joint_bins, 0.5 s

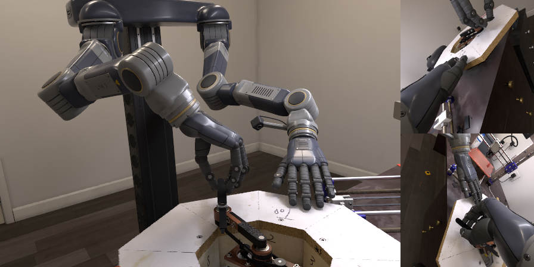R joints 34 69 -61 53 82 -72 -52, 642 -208 128, 4 -3 -100, 50 86 -1, 9, tips 16 35 124, 21 59 125, 4 59 125, -12 57 121, -28 57 109. L joints -34 59 63 42 -2 -55 -70, 678 -46 47, 18 -19 -97, -65 72 -26, 30, tips 55 -104 74, 26 -144 96, 4 -154 101, -18 -144 98, -40 -124 84. Torso joints 533. Camera 1065 -521 355, -81 53 -25, 56 83 -6

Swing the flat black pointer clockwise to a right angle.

125 124 116 152 79 158 234 0 128 128 128 128 128 128 128 128 128 128 128 128 128 128 128 128 128 128 127 128 128 128 40 128 128 128 128 129 130 128 128 129 128 129 129 128 128 128 128
